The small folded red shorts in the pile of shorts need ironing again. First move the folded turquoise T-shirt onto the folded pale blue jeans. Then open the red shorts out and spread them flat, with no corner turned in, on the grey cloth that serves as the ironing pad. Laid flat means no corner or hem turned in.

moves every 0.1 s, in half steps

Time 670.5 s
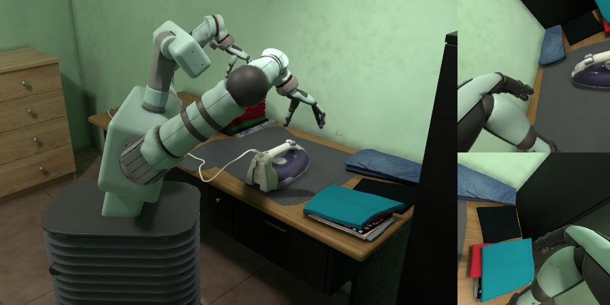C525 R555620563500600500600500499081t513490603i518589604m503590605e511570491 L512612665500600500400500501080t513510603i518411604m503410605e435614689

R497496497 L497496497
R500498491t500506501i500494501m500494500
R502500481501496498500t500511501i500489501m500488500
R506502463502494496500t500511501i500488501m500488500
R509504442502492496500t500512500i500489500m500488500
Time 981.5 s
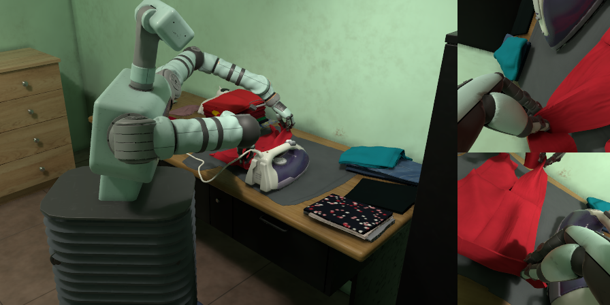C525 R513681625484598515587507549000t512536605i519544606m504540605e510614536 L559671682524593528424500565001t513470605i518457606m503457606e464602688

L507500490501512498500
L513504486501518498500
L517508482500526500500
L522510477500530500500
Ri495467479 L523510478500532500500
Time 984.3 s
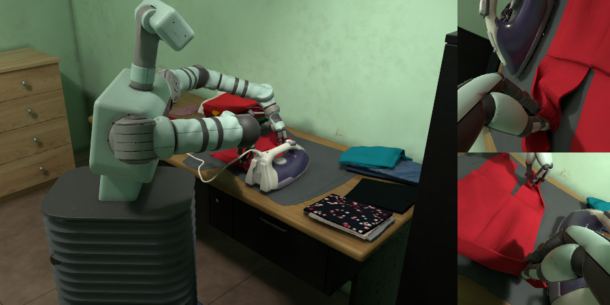C525 R513681625484598515587507549000t512536605i519544606m504540605e510614536 L553685679524597509462501592000t513470605i518456606m503457606e468619686

L498496499502498501500t503476488i499511494m500503495
L501498498500496500500t500500498i500493499m500489499e505496498
L503498499500494500500t500509499i499484500m500486499
L504496500500494500500t499511500i499486499m501487500
L503496499500494500500t499511500i498490499m500492500
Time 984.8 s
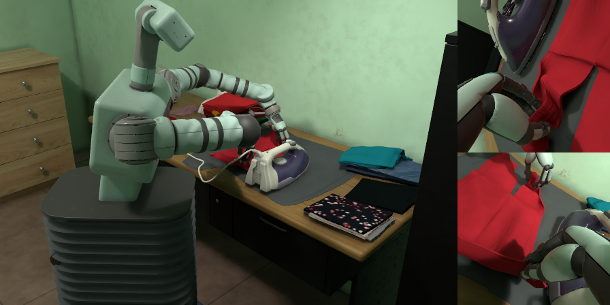C525 R513681625484598515587507549000t512536605i519544606m504540605e510615536 L555686680523597510457500590021t513477604i518443605m504443605e469618686

L500498500500494500500t500505500i499498499m500497500
Lt500501500m500501500
Lm500501500
L499496497
Li500500501
hold
L496494498
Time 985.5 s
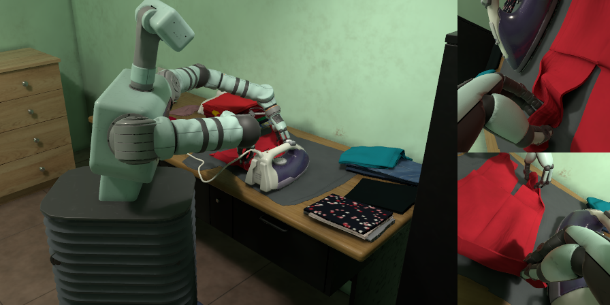C525 R513681625484598515587507549000t512536605i519544606m504540605e510615536 L555686680523597511456500590025t513479604i517442606m504442605e469618686

L496486498500496500500
L497476497499492502500
L495466496498486504500
L495458498498484505500
L495462498498486505500
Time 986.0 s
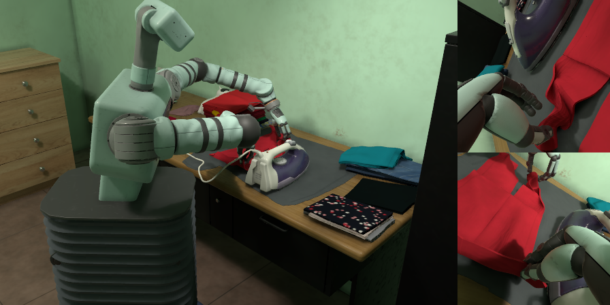C525 R513681625484598515587507549000t512536605i519544606m504540605e510615536 L554679680518598512446500584024t513479604i517442606m504442605e467612687

L495472498498490504500
L496484498
L498492499
hold
hold
L502494501500498500500t500503500i500497500m500497500
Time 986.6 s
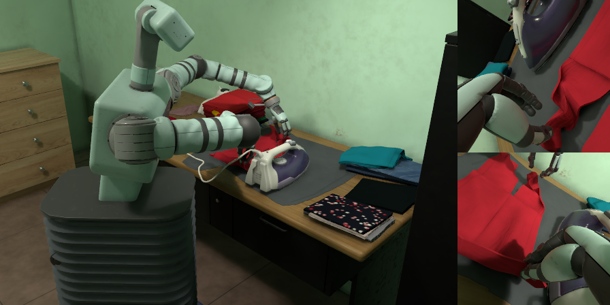C525 R513681625484598515587507549000t512536605i519544606m504540605e510615536 L554676679517598512444500583024t513479604i517442606m504442605e467610687

L505494502502498501500t500508500i500492500m500492500
L512494508505500504500t500514500i500487500m500486500
L515492511506498507500t500517500i500483500m500483500
L518490513507498508500
L518490513508498506500t500508500
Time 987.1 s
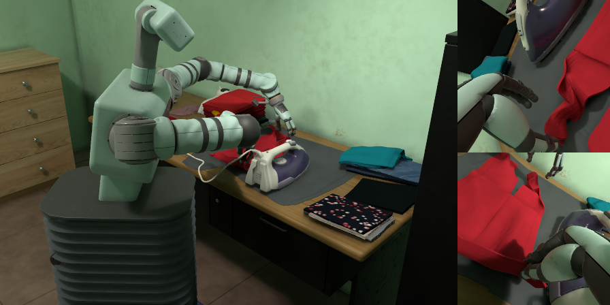C525 R513681625484598515587507549000t512536605i519544606m504540605e510615536 L558675682512598515443494582058t512496605i517425606m503425605e471611686

L518492513508498506500
L518492513508498506500
L518490513506498505500
L518490513506498507500
L517496512506498507500
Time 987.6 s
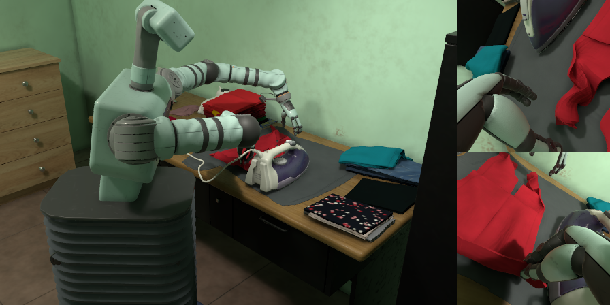C525 R513681625484598515587507549000t512536605i519544606m504540605e510615536 L563674687505598521442486580064t512499605i517422606m503423605e479614682

L512500512506498505500
L502512510505500502500
L494526508504500502500
L490534508
Ri495467479 L488536508
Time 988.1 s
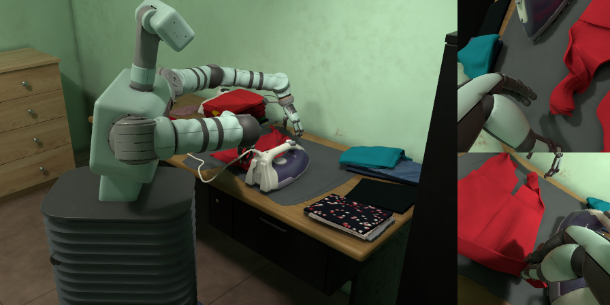C525 R513681625484598515587507549000t512536605i519544606m504540605e510615536 L564680690502597525442481579064t512499605i517422606m503423605e483617680

L491532505
L492526503
L496516500
L498510499
L503506497
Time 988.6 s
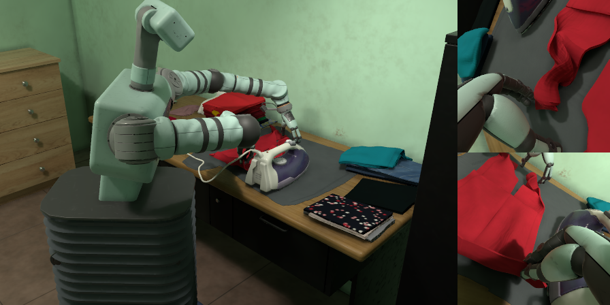C525 R513681625484598515587507549000t512536605i519544606m504540605e510615536 L563687692502597525442481579064t512499605i517422606m503423605e484621679

L508502497
L512498499
L513496500
L514496498i501500499
L514496498
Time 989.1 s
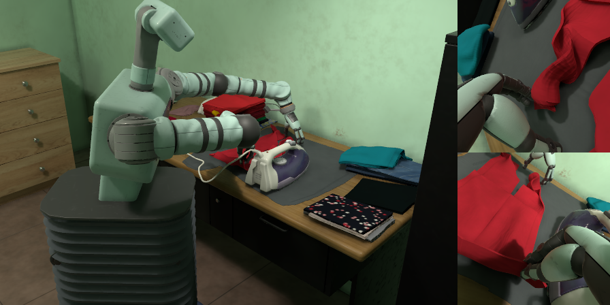C525 R513681625484598515587507549000t512536605i519544606m504540605e510615536 L567688692502597525442481579063t512499605i518423606m503423605e488623675

L510496498i500499499
L505494498
hold
hold
Li500500501
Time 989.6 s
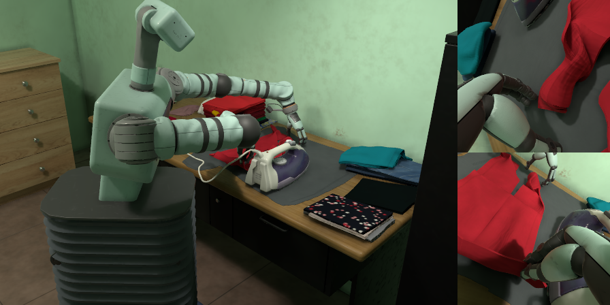C525 R513681625484598515587507549000t512536605i519544606m504540605e510615536 L569688692502597525442481579064t512499605i518422605m503423605e491624673

hold
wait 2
L497496497
hold
L497494497t500498500i500501500m500503500
L500490496501498503500t500492500i500507500m500508500
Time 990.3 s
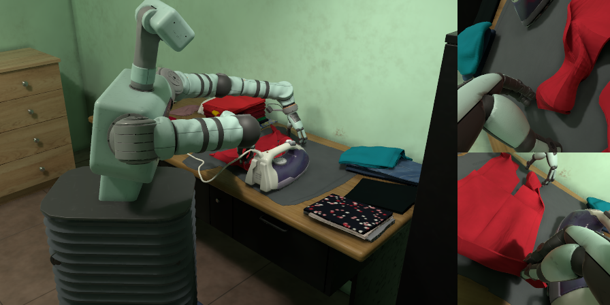C525 R513681625484598515587507549000t512536605i519544606m504540605e510615536 L569688692502597525442481579062t512498605i518423606m503424605e491624673

L502484495502498505500t500488500i500511500m500511500
L507480490505496509500i500510500m500505500
L506478487505492513500t500496500i500503500m500505500
L503480484507488514500t500501500i500500499m500501500
L500484485509486515500t501493499i500505499m500504499
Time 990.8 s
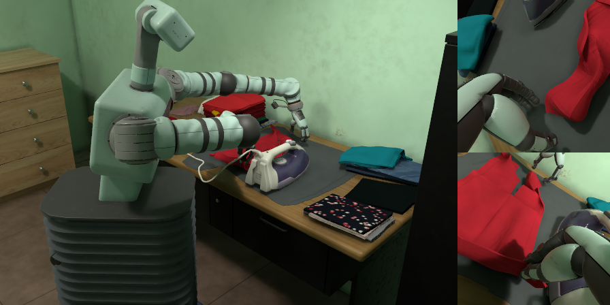C525 R513681625484598515587507549000t512536605i519544606m504540605e510615536 L571684689490595529439471573044t513489605i518432605m503433605e496621670

L499486484508486517500t500499500i500502500m500501500
L499488484508486517500t500494499i500505500m500503500
L499490484508486517500t500502500i500499500m500500501
L499490484508486517500
L497488483508486517500m500499500
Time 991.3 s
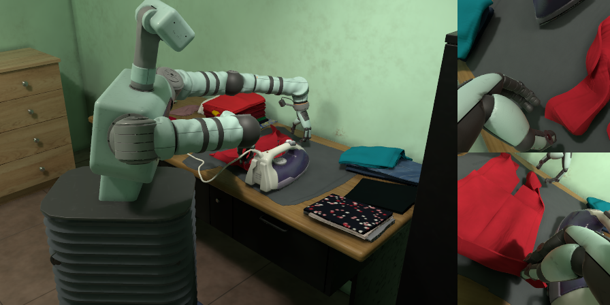C525 R513681625484598515587507549000t512536605i519544606m504540605e510615536 L571682686470590533435456562039t513486604i518435605m503435606e502619665

L497488483509486515500
L496494485507488514500
L493498486506490511500
L491504487503494508500
L488512492503498503500
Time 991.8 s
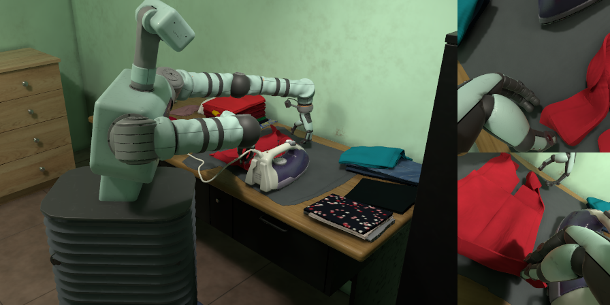C525 R513681625484598515587507549000t512536605i519544606m504540605e510615536 L570683683458584534435446554040t513487604i518434605m503434605e508619658

L485516493
L485516495500500500500
L485508500
L484502501
L487498500
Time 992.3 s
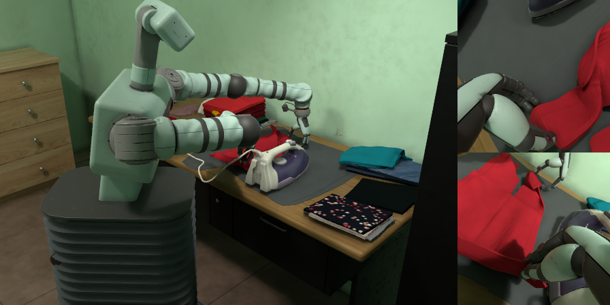C525 R513681625484598515587507549000t512536605i519544606m504540605e510615536 L567687684458584534436446554040t513487604i518434605m503434605e505621661

L489496499
L492496498
hold
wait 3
L495494498
hold
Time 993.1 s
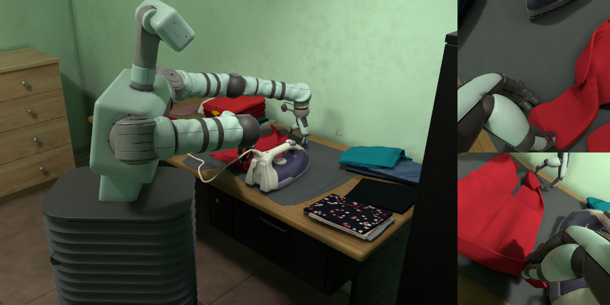C525 R513681625484598515587507549000t512536605i519544606m504540605e510615536 L567687684458584534436446554040t513487604i518434605m503434605e504621663

hold
hold
L494494495t500495500i500505500m500505500
L492496494
L489496495m500505500e498494504
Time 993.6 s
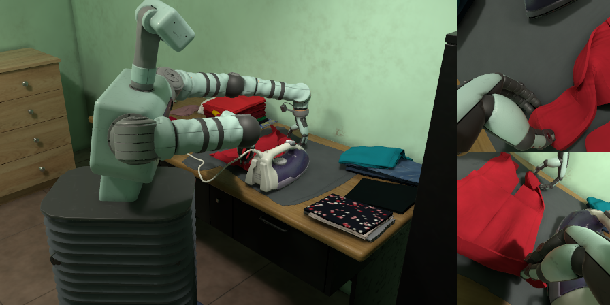C525 R513681625484598515587507549000t512536605i519544606m504540605e510615536 L566687684458584534436446554033t513484604i518438605m504438605e503621664

L489496495t500496500i500504500m500505500
Lt500496500i500504500m500505500
L495498496i500504500m500505500
L495500496t500496500i500504500m500505500
L495500498t500496500i500504500m500505500
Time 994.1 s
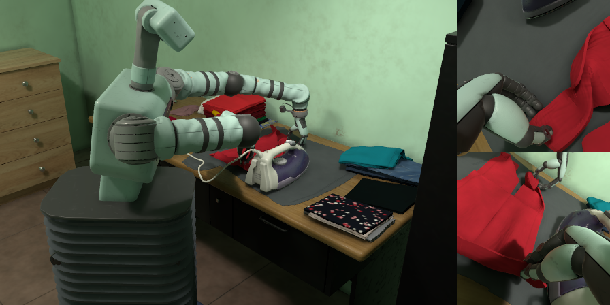C525 R513681625484598515587507549000t512536605i519544606m504540605e510615536 L565688683458584534436446554022t513479604i518444605m504445605e502620665

Ri495467479 L496498498t500496500i500504500m500505500
L496498498t500496500i500504500m500505500
L497498497t500496500i500504500m500505500
L495498496t500496500i500504500m500505500
L495498496t500495500i500504500m500505500
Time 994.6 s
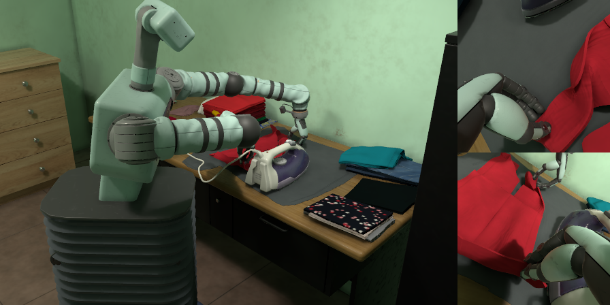C525 R513681625484598515587507549000t512536605i519544606m504540605e510614536 L565688684458584534436446554010t513474605i518449605m504453605e502620665

L496498498t499495500i500505500m500505500
L496498498t499495500i500505500m500505500
L497498497t500495500i500505500m500505500
Lt500494500i500506500m500506500
Lt500493499i500506499
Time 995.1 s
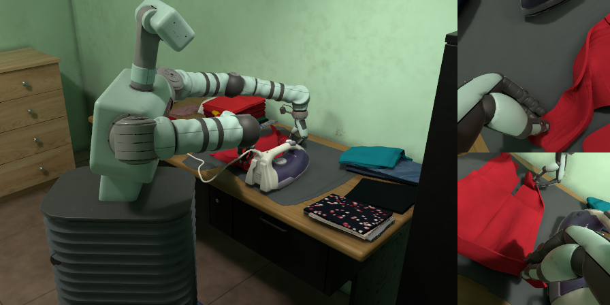C525 R513681625484598515587507549000t512536605i519544606m504540605e510614536 L565689684458584534436446554002t512471606i518454606m503458607e502621664

Lt500493499i500508498
Lt501487496i499508497m500506497
Lt504470487i498519491m501511493
Lt507457474i496528484m502516489
Lt508454469i497531481m503518488
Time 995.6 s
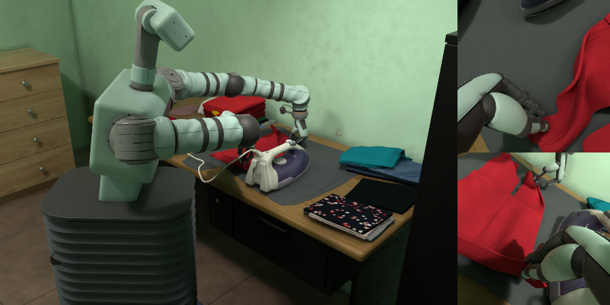C525 R513681625484598515587507549000t512536605i519544606m504540605e510614536 L565689684458584534436446554000t512470606i518457606m503459607e502621664

Lm502518488
L496492498501500498500i496530481
L496488498
L498482499500502496500
L502476501499502493500
L503472503499502493500t508464474i497522485
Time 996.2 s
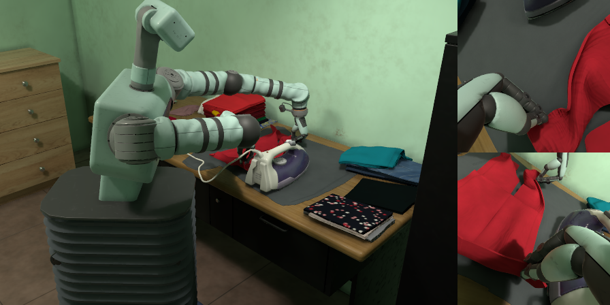C525 R513681625484598515587507549000t512536605i519544606m504540605e510614536 L566686684461585534434448554000t511460602i517465603m503459607e501619666

L503470503500502491500
L503470503500502491500
L502474501499502493500t508470477
L503480499500502496500
L500486500500502496500t502507504i501494503m501500499
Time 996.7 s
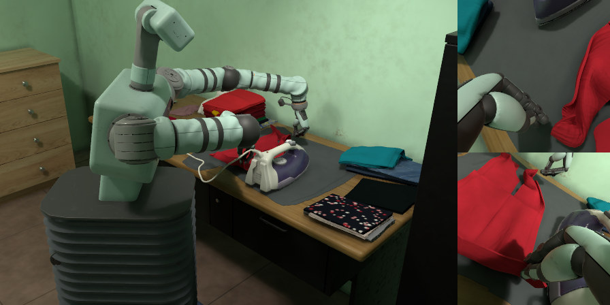C525 R513681625484598515587507549000t512536605i519544606m504540605e510614536 L568680685467588535432452556000t511454600i517466602m503460606e498616669

L498490499m501499499
Lt504488494i499507496m501507495
Lt503490495i499508496m501508494
Lt502494496i500506497m501506496
Lt502493495i501507497m501506496
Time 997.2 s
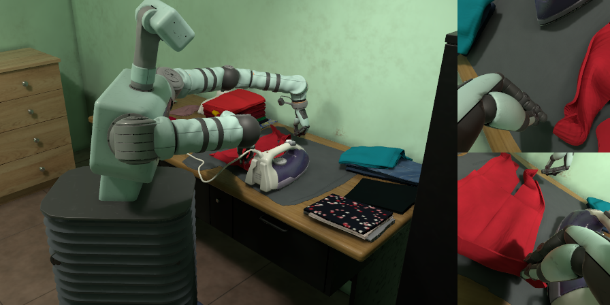C525 R513681625484598515587507549000t512536605i519544606m504540605e510614536 L568680686468588535432453556000t510454601i516462604m502456606e498615670

hold
Lt499502500i500498501m501503498
Lt499506502i500495502m501501500
hold
Li500498501
Lt498504501m501502499
hold
Lt498504501i501499500
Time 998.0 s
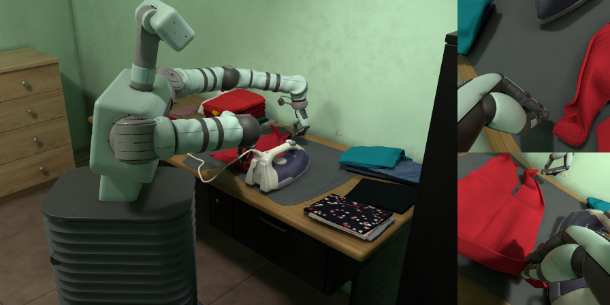C525 R513681625484598515587507549000t512536605i519544606m504540605e510614536 L568680686468588535432453556000t512457600i520461605m503458606e498615670

L495494498500502500500t497510502i502495502m500496500
L493494497499506502500t497520503i502484504m500489500
L490492498499510502500t497527502i502475503m500479500
L490490498498512504500t497526502i501478502
L487490499500514504500t500514500i500485500m500487500
